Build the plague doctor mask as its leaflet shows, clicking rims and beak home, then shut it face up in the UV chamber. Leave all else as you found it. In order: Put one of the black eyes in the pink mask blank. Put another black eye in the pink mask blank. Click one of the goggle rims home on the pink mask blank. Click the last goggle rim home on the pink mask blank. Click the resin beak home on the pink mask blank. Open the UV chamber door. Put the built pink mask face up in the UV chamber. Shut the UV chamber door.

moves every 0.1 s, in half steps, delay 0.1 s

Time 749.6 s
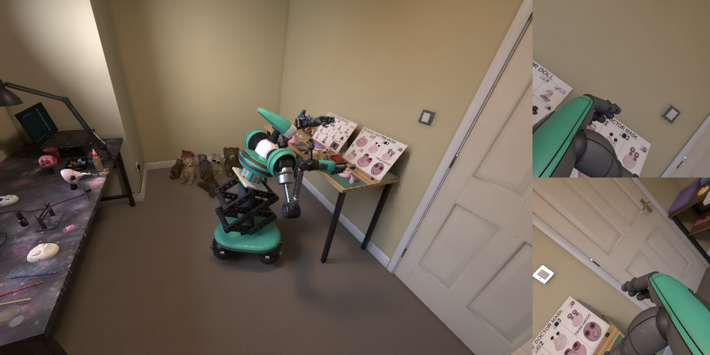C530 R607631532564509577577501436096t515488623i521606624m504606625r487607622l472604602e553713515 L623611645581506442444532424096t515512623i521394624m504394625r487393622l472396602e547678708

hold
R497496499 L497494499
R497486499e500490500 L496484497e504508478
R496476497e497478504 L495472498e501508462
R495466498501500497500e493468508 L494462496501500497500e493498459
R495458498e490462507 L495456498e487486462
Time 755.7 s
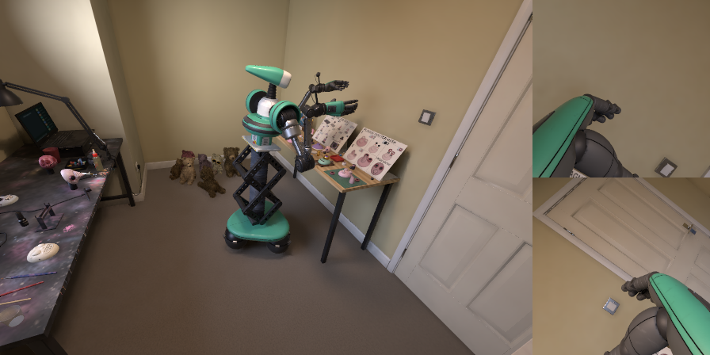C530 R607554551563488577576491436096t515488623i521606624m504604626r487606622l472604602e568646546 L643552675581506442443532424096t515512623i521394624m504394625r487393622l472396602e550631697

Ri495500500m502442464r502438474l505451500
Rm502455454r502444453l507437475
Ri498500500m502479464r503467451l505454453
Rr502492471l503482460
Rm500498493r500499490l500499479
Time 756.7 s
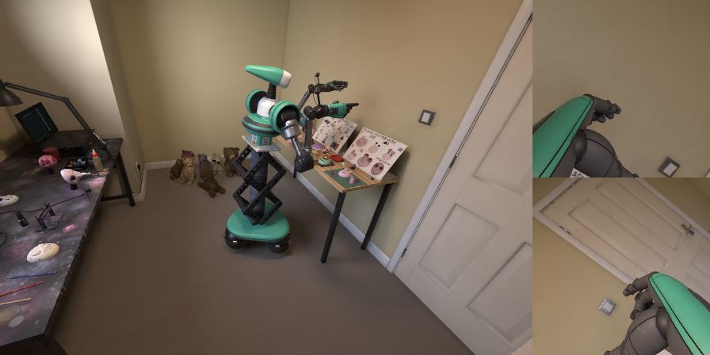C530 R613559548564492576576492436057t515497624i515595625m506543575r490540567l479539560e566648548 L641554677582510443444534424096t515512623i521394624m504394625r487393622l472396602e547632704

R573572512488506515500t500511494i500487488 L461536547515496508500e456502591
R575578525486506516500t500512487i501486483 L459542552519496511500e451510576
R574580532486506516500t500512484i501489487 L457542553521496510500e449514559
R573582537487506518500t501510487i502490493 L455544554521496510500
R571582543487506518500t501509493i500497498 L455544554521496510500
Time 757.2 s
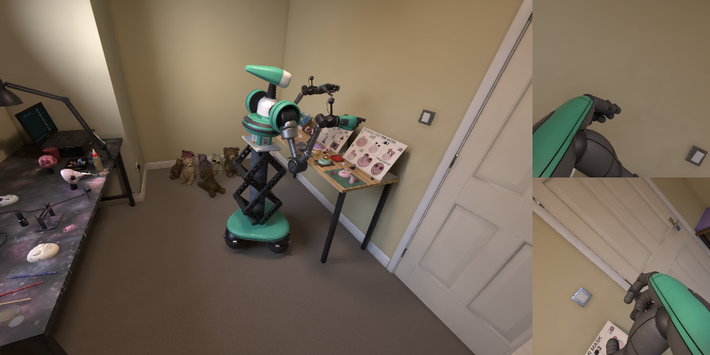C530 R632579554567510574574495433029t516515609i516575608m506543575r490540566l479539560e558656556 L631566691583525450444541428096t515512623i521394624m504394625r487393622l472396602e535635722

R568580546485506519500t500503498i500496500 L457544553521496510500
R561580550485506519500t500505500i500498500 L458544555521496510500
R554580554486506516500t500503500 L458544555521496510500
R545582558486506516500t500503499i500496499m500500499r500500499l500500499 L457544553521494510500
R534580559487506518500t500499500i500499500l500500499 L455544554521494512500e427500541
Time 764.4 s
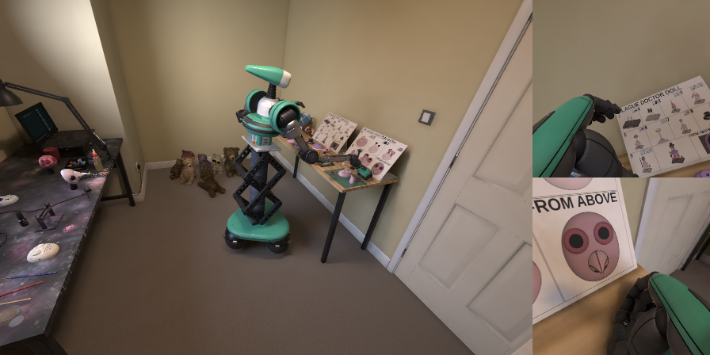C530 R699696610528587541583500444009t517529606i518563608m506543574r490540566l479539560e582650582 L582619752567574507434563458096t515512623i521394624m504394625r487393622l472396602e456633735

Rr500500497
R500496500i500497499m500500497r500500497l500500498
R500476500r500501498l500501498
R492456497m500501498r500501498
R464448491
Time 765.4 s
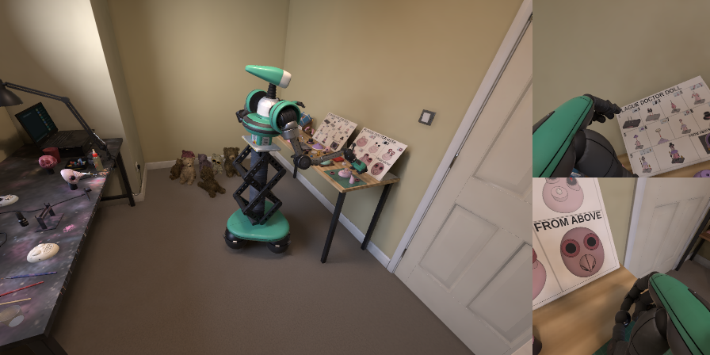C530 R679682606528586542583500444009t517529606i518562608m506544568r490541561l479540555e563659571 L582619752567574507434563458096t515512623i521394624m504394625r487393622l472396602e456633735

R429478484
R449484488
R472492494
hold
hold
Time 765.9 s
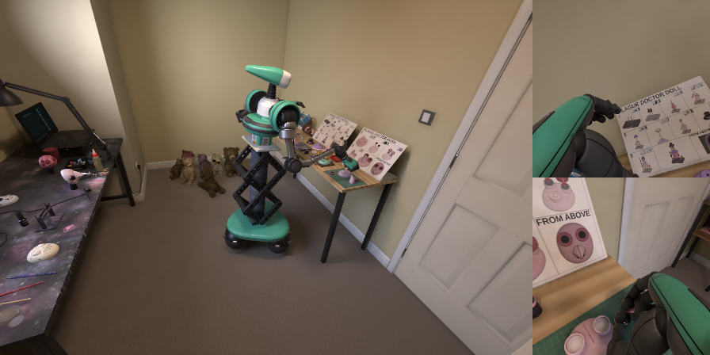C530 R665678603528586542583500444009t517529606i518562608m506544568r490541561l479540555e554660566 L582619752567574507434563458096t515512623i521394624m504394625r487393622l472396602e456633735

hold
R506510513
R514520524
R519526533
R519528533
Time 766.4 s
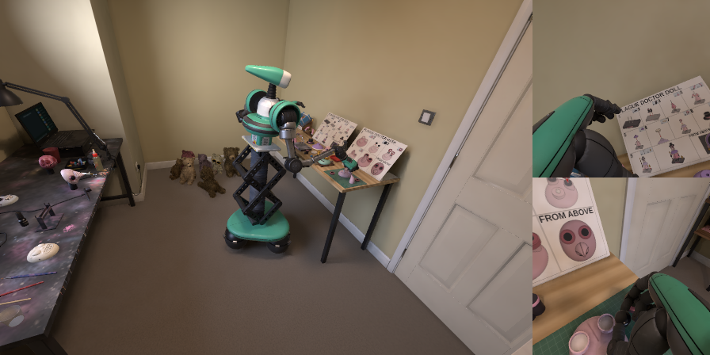C530 R667681606527586542583501445009t517529606i518562608m506544568r490541561l479540555e556661569 L582619752567574507434563458096t515512623i521394624m504394625r487393622l472396602e456633735

R511528521
R505522506
R500512500
R500504500
hold
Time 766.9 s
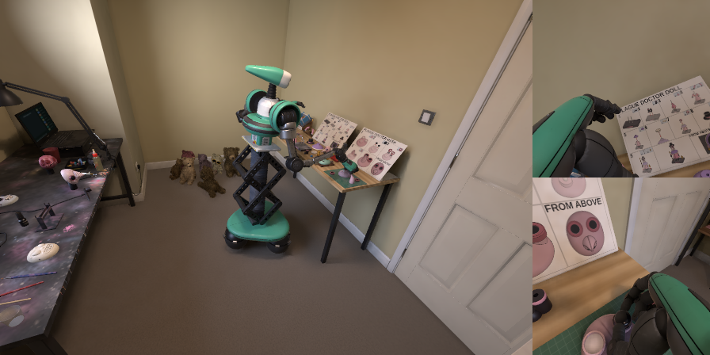C530 R669686610528586542583501445009t517529606i518562608m506544568r490541561l479540555e557661571 L582619752567574507434563458096t515512623i521394624m504394625r487393622l472396602e456633735

hold
hold
R501502497
hold
R501504497
R502506499
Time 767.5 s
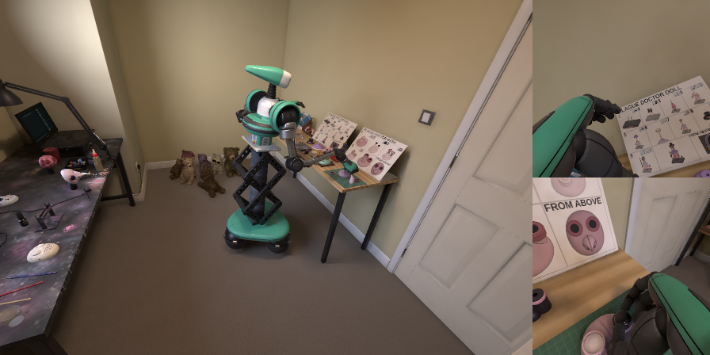C530 R670686609528586542583501445009t517529606i518562608m506544568r490541561l479540555e557661571 L582619752567574507434563458096t515512623i521394624m504394625r487393622l472396602e456633735

R502506499
R500498500
hold
hold
R500500500
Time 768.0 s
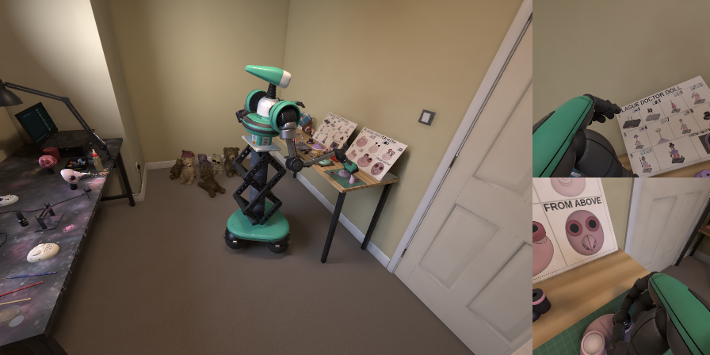C530 R670687609528586542583501445009t518529606i518562608m506544568r490541561l479540555e557661571 L582619752567574507434563458096t515512623i521394624m504394625r487393622l472396602e456633735

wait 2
Rt500501500
Rt500501500i500499500
Rt500499500i500501500
Rt500498500i500502500
Rt500497501i500502500
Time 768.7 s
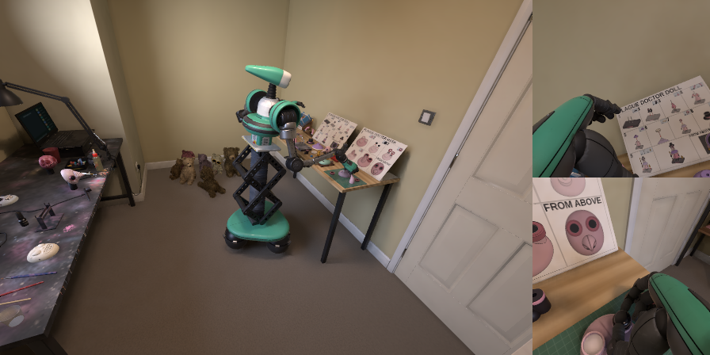C530 R670686609528586542583501445010t518529606i518563608m506544568r490541561l479540555e557661571 L582619752567574507434563458096t515512623i521394624m504394625r487393622l472396602e456633735

Rt500497501i500503500
Rt499496500i499504500
Rt499498500i499504500
Rt499499499i499504500m500500502r500500502l500500502
Ri500502500m500500504l500499502
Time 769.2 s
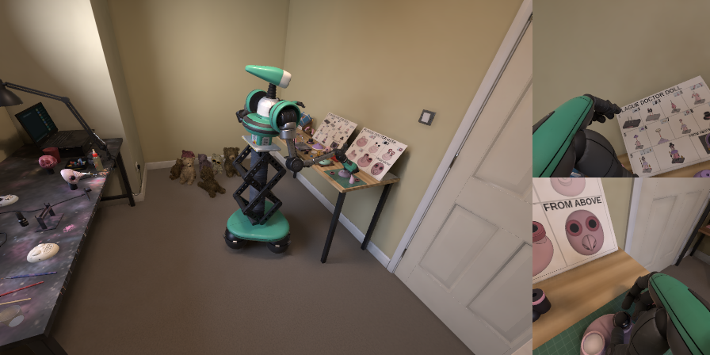C530 R670687609528586542583501445017t517524607i517568608m506544568r490541561l479540555e557661571 L582619752567574507434563458096t515512623i521394624m504394625r487393622l472396602e456633735

R500494500m500500504l500499503
R501476502m500500503r500500502
R498458510500498500500m500500502l500500502
R489452541500492500500r500500502
R481458574500486500500r500500502
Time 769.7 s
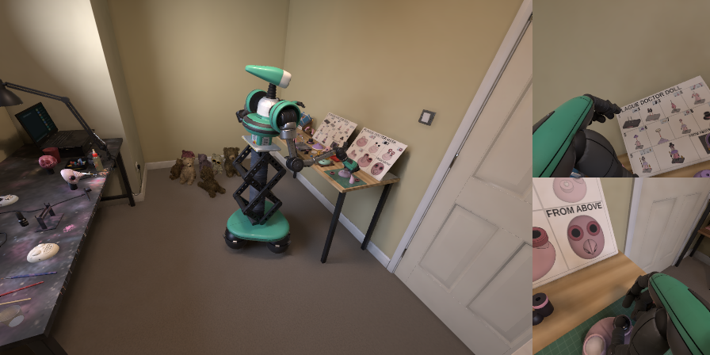C530 R669681611527586543584501445017t516524606i517569608m506544573r490541564l478539559e558661572 L582619752567574507434563458096t515512623i521394624m504394625r487393622l472396602e456633735

R475468593500482500500
R472472601500480500500
R472474601500480500500
R474472600500480500500e528492515
R472474599500480500500e535488507
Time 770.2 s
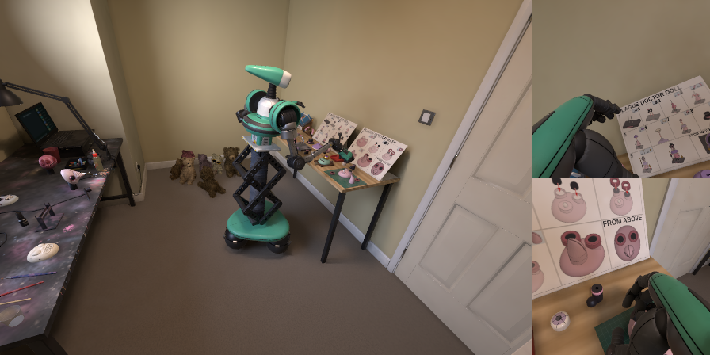C530 R662673636520586546591500460017t516524606i517569608m506544574r490541566l478539559e562660580 L582619752567574507434563458096t515512623i521394624m504394625r487393622l472396602e456633735

R473474598500480500500e530490521
R472474601500480500500e535486525
R472474601500480500500e538484526
R472476601500482500500e543478523
R472484601501482502500e539478529
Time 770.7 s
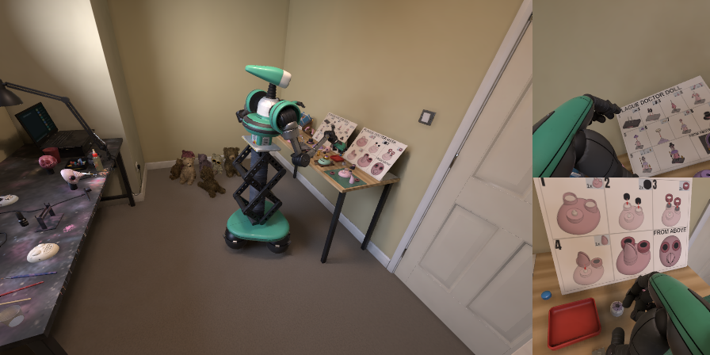C530 R654666665511587548597500478017t516524606i517569608m506544574r490541566l478539559e572656586 L582619752567574507434563458096t515512623i521394624m504394625r487393622l472396602e456633735

R473500598502480499500e538478526
R472520597502480499500e533480526
R474542591500482500500e530480523
R475556584501484502500e527478522
R478566576503486501500e522480522
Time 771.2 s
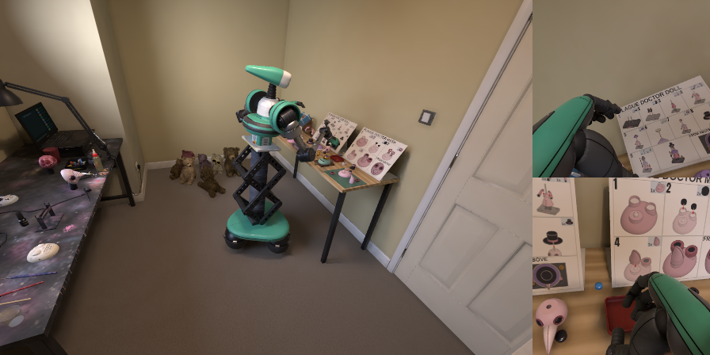C530 R647671687504587549600500492017t516524606i517569608m506544574r490541566l478539559e580651593 L582619752567574507434563458096t515512623i521394624m504394625r487393622l472396602e456633735

R481562565502488499500e521480523
R485550550502490499500e512486523
R490536534502492499500e504494521
R495520516
R498506505
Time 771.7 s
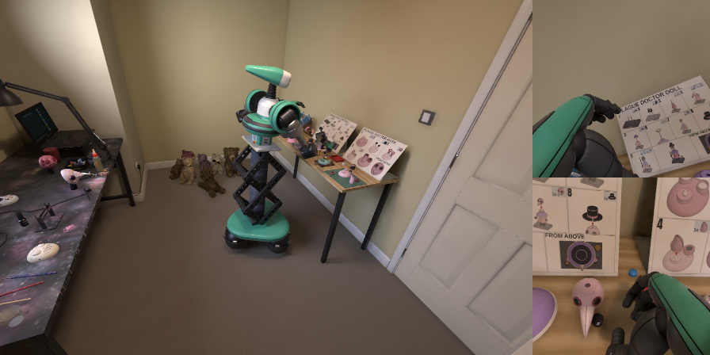C530 R643685701499587550600500502017t516524606i517569608m506544574r490541566l478539559e583648598 L582620752567574507434563458096t515512623i521394624m504394625r487393622l472396602e456633735

hold
hold
R505512511500502500500
R510524524500504500500
R509534531500506500500
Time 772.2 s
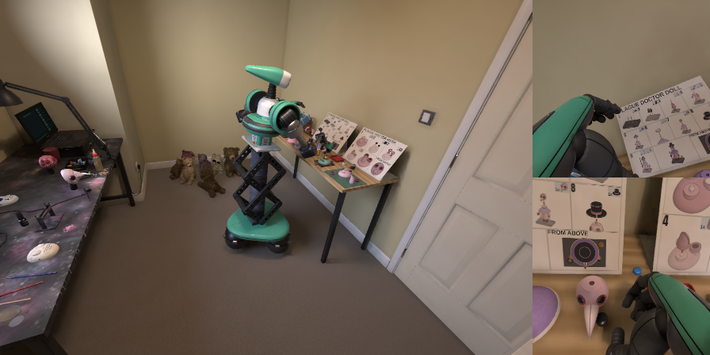C530 R644687704500587550600500501017t516524606i517569608m506544574r490541566l478539559e583647602 L582619752567574507434563458096t515512623i521394624m504394625r487393622l472396602e456633735

R508538530
R505534522
R501526515500502500500
R499518512
R501514511
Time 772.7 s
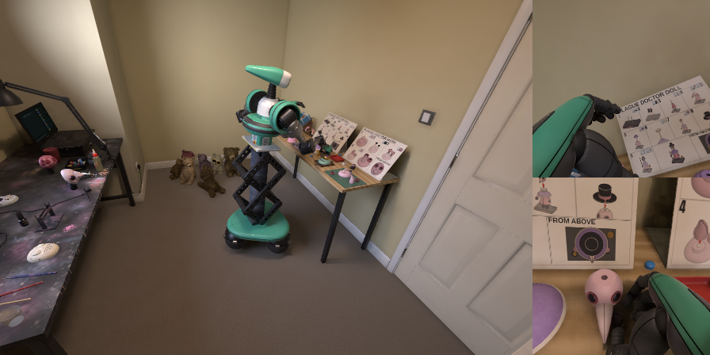C530 R646695709501587550600500498017t516524606i517569608m506544574r490541566l478539559e581645610 L582619752567574507434563458096t515512623i521394624m504394625r487393622l472396602e456633735

hold
hold
R500498500
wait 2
R500502500
R500506500
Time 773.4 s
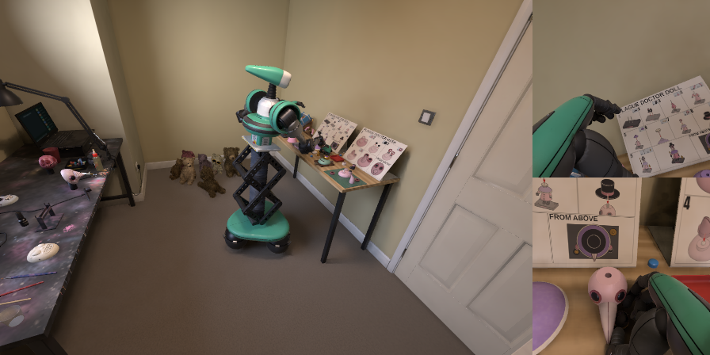C530 R646696710501587550600500498017t516524606i517569608m506544574r490541566l478539559e581645611 L582619752567574507434563458096t515512623i521394624m504394625r487393622l472396602e456633735

R500508500
R500506500
R500498500
hold
hold
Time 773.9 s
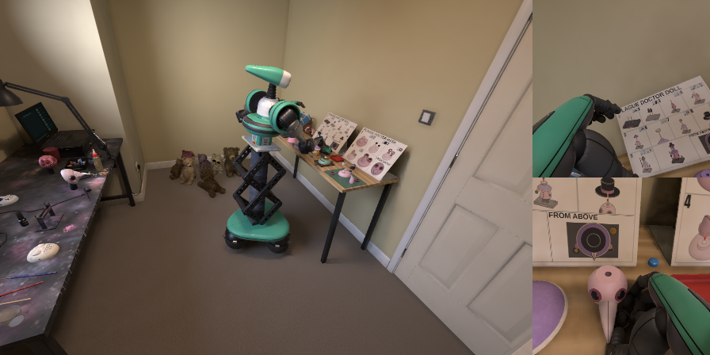C530 R646697710501587550600500498017t517524606i517569608m506544574r490541566l478539559e581645611 L582619752567574507434563458096t515512623i521394624m504394625r487393622l472396602e456633735

hold
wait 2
Rt501503500i500496500
R497498499t501505500i500495500
hold
Ri501495500
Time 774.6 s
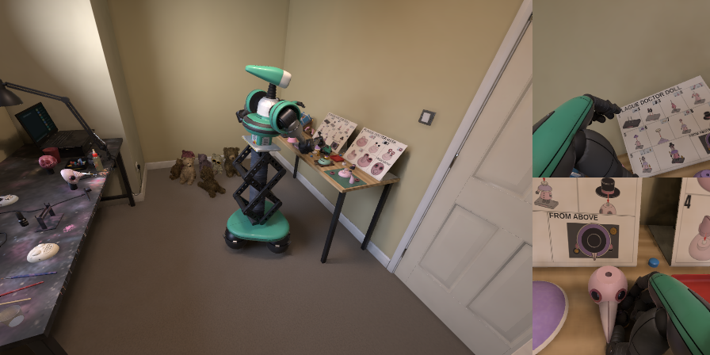C530 R646696710501587550600500498011t517528606i517565608m506544574r490541566l478539559e580645611 L582619752567574507434563458096t515512623i521394624m504394625r487393622l472396602e456633735

Ri501495500
Rt500501500i501495500
Rt500499500i500499499
Rt500500499i500499498m500500498r500500498l501500498
Rt500503499i500497498m500500497r500500497
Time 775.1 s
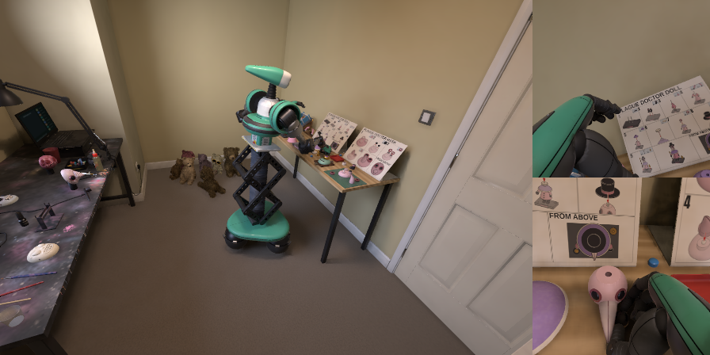C530 R646696710501587550600500498010t518528606i518562607m506544573r490541565l479539559e580645611 L582619752567574507434563458096t515512623i521394624m504394625r487393622l472396602e456633735

Ri500497499m500500497l501500497
Rm500500497r500500497
Rl500501498
R502498499m500500498
R502492490i501496499r499501499
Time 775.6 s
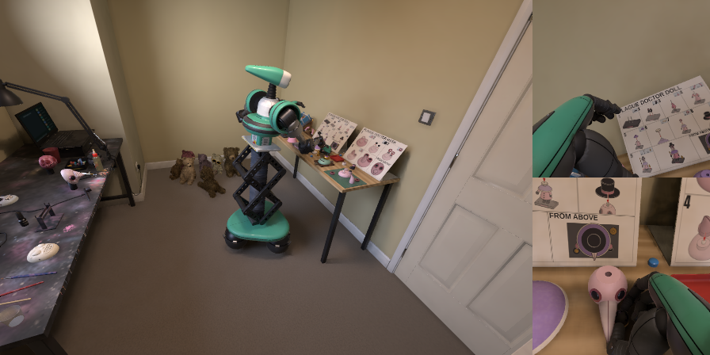C530 R646696710501587550600500498009t518530606i518563608m506544569r491541562l479540556e580645611 L582619752567574507434563458096t515512623i521394624m504394625r487393622l472396602e456633735

R501482484
R499462480
R500444478
R506442454500508500500
R511450428498516501500
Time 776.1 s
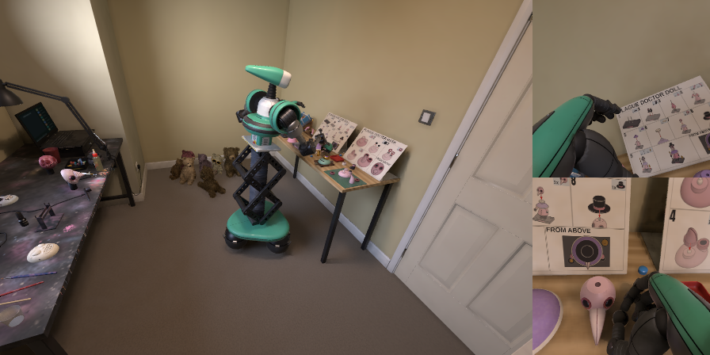C530 R646686703502587550600500496008t518530607i518563608m506544568r490541561l479540555e582647603 L582619752567574507434563458096t515512623i521394624m504394625r487393622l472396602e456633735

R515464405498522501500e502516432
R518472397498524501500e499514427
R516478394498526501500e495512428
R516478394498526501500e493510432
R516478394498526501500e491506433
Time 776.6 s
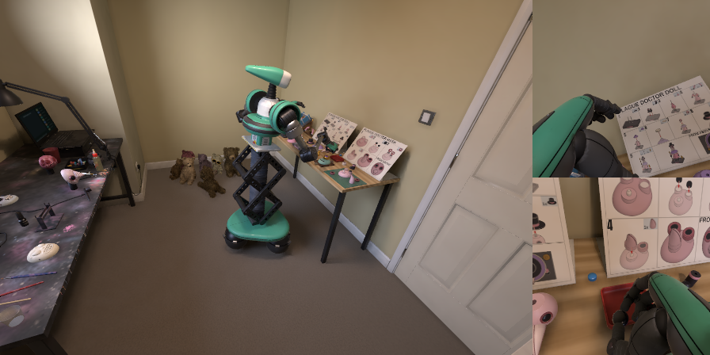C530 R650678677512587548597500475008t518530607i518563608m506544568r490541561l479540555e581651585 L582619752567574507434563458096t515512623i521394624m504394625r487393622l472396602e456633735

R518478393498526501500e490502436
R518478393498526501500e491498437
R518480393498524501500
R518482393498526501500
R517484391498526501500
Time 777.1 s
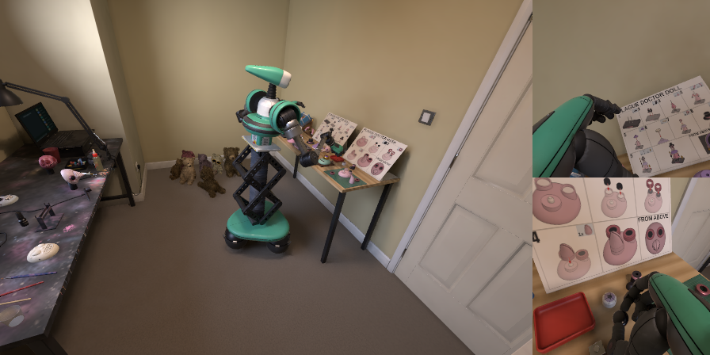C530 R655673649522587543589500454008t518530607i518563608m506544568r490541561l479540555e578651569 L582619752567574507434563458096t515512623i521394624m504394625r487393622l472396602e456633735

R517494391498526501500
R518504393498526501500e485488443
R516516398498526501500
R515520405498524501500
R511520423498518501500
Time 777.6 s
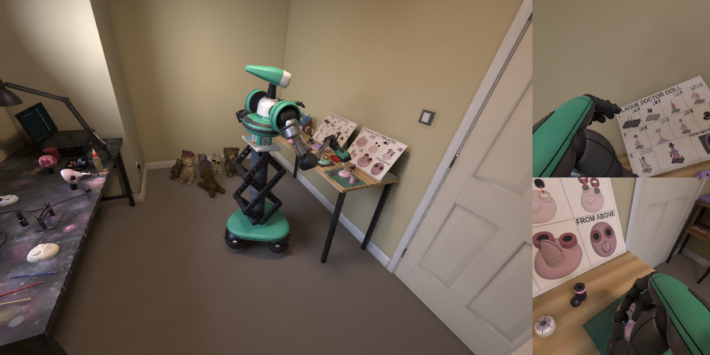C530 R659675622531588537576501435008t518530607i518563608m506544568r490541561l479540555e573649555 L582619752567574507434563458096t515512623i521394624m504394625r487393622l472396602e456633735

R508514445497512499500
R504508471497508499500
hold
hold
hold
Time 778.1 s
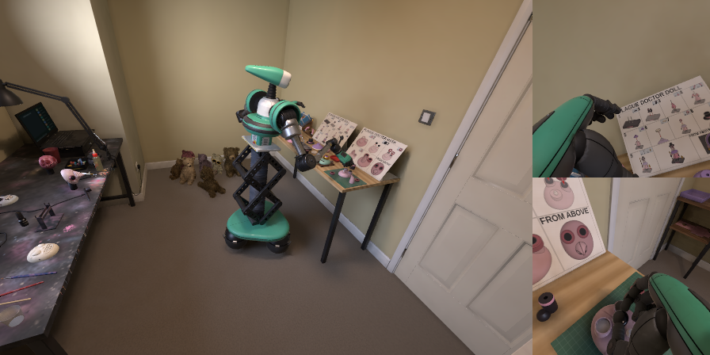C530 R661676615533588534572499431008t518530607i518563608m506544568r490541561l479540555e571648552 L582619752567574507434563458096t515512623i521394624m504394625r487393622l472396602e456633735

R507512510
R513524518
R518534522
R518536522
R512532514e507504514
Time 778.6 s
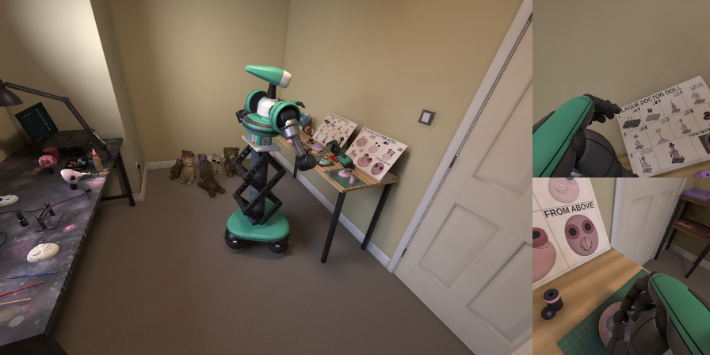C530 R664683619533588533572500431008t518530607i518563608m506544568r490541561l479540555e572650557 L582619752567574507434563458096t515512623i521394624m504394625r487393622l472396602e456633735

R504524504
hold
R500504500
hold
hold
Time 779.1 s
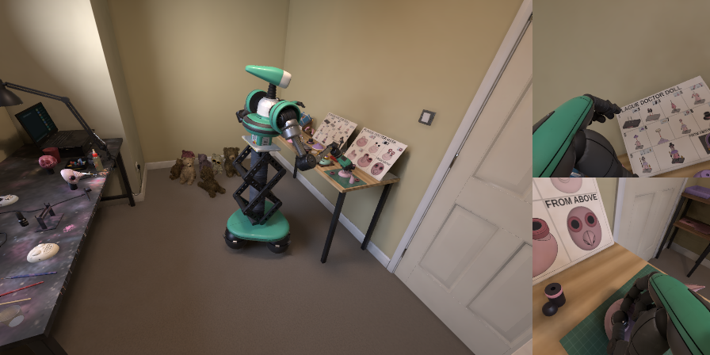C530 R665686620533588533572499431008t518530607i518563608m506544568r490541561l479540555e573650558 L582619752567574507434563458096t515512623i521394624m504394625r487393622l472396602e456633735

hold
hold
R501500497
R501504497
R501506497
R502506499
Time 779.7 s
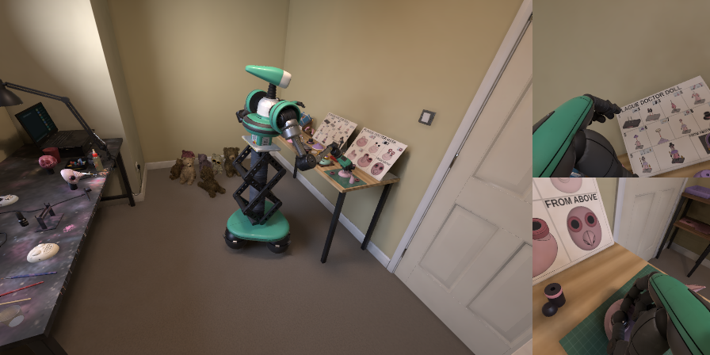C530 R665687619533588534572499431008t518530607i518563608m506544568r490541561l479540555e572650558 L582619752567574507434563458096t515512623i521394624m504394625r487393622l472396602e456633735

R502506499
R500500500
hold
hold
hold
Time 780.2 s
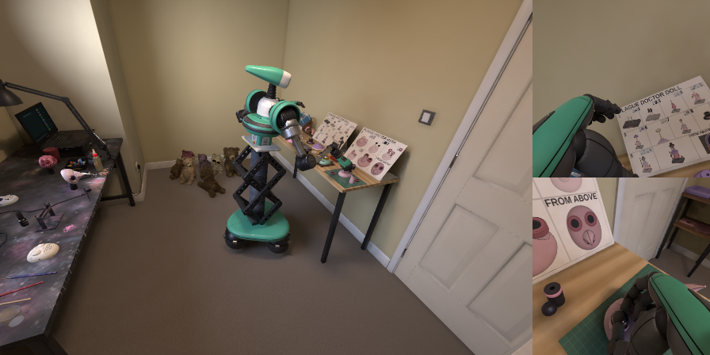C530 R665687619533588533572499431008t518530607i518563608m506544568r490541561l479540555e572650558 L582619752567574507434563458096t515512623i521394624m504394625r487393622l472396602e456633735

hold
hold
R502500499t500501499i500498499
Rt500501500i500499500
Rt500499500i500501500
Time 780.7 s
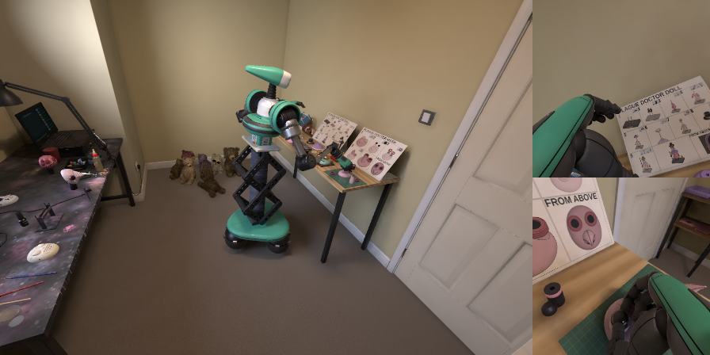C530 R665687619533588533572499431009t518530607i518563608m506544568r490541561l479540555e573650558 L582619752567574507434563458096t515512623i521394624m504394625r487393622l472396602e456633735

Rt500498500i500502500
Rt500497501i500503500
Rt500496501i500504500
Rt499494500i499506500m500500502r500500501l500500501
Rm500500504r500499503l500500502
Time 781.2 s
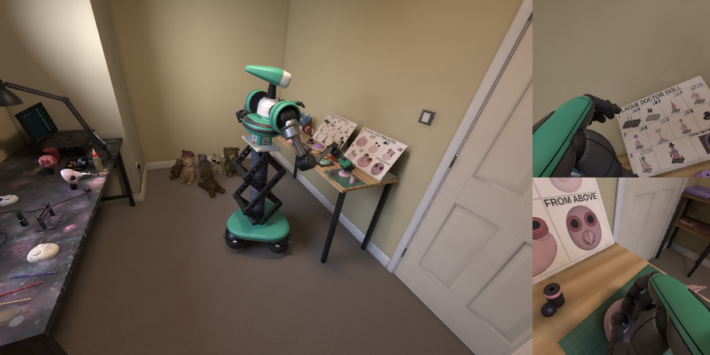C530 R665687619533588533572499431015t518526607i518567608m506544569r490541561l479540555e573650558 L582619752567574507434563458096t515512623i521394624m504394625r487393622l472396602e456633735

Rt498496499m500500504
Rt499500500m500500503r500499503l500500502
R499490498t500502500m500500502r500500502
R499470498r500500502
R504458489497494504500m500500501l500499501
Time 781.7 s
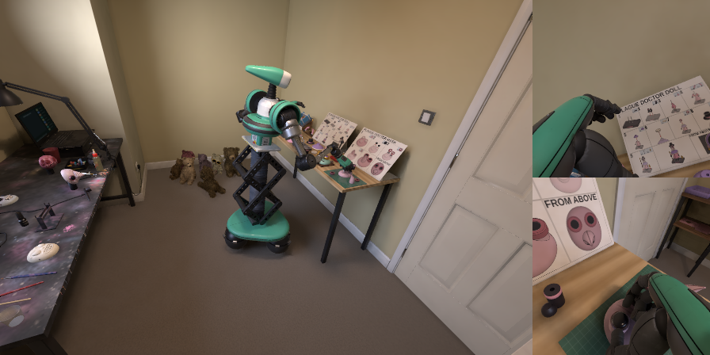C530 R665684619533588533572499430018t517524607i517570608m506544574r490540565l478540558e573650557 L582619752567574507434563458096t515512623i521394624m504394625r487393622l472396602e456633735

R511468472492482506500
R518484455488472508500
R520494447487468509500l501500501
R520498447487466509500l501500501
R519500448484466508500e512456452
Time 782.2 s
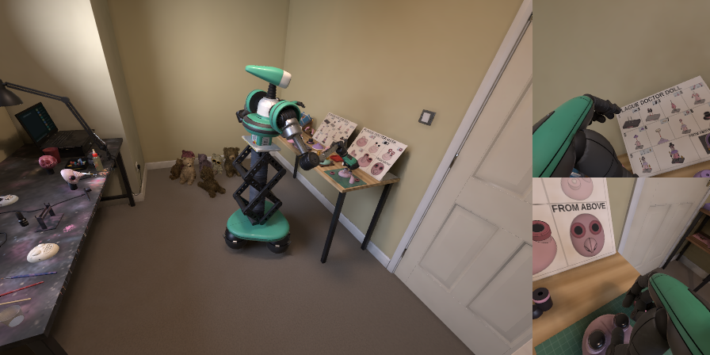C530 R669680608519593530586499449017t517525607i517570608m506544574r490540566l479539560e575642547 L582619752567574507434563458096t515512623i521394624m504394625r487393622l472396602e456633735

R519500448484468508500
R519498448487468509500
R517498453488472508500
R512498465491478504500
R507500479495486503500
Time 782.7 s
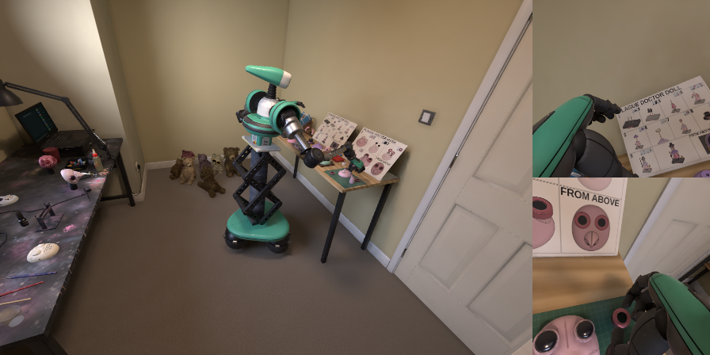C530 R672681596506598521596500473017t517525607i517570608m506544574r490540566l479539560e578633539 L582619752567574507434563458096t515512623i521394624m504394625r487393622l472396602e456633735

R504500489
R503500496498498501500
R500500500
hold
hold
R509518496t500498500i500501500
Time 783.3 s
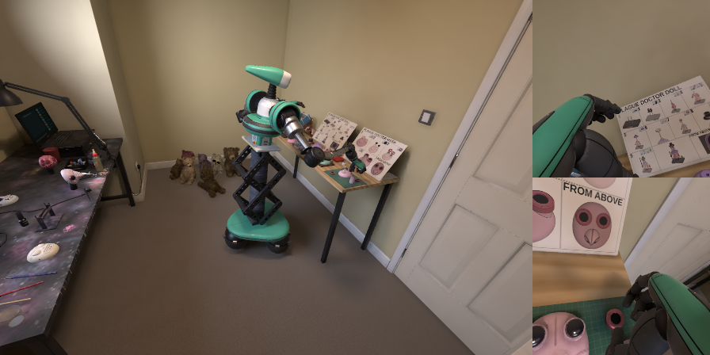C530 R673681595505598520597500476017t517525607i517570608m506544574r490540566l479539560e578632538 L582619752567574507434563458096t515512623i521394624m504394625r487393622l472396602e456633735

R519538488t499493500i499507499
R522554487t499492500i499508499
R521556487
R512550492
R504536496
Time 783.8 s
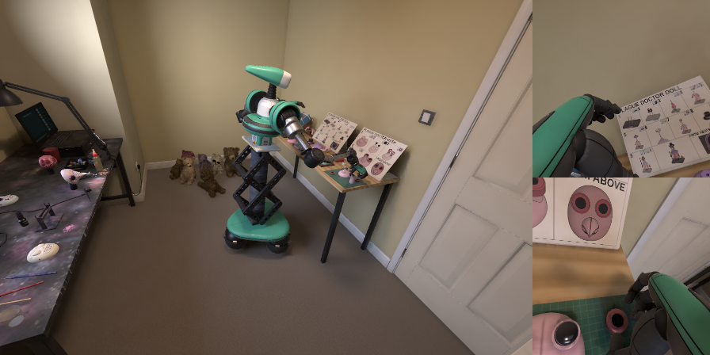C530 R677692592504598520597501476029t516517607i516578607m506544574r490540566l479539560e579636543 L582619752567574507434563458096t515512623i521394624m504394625r487393622l472396602e456633735

R500520500
hold
hold
hold
Rt500505500i500495501
hold
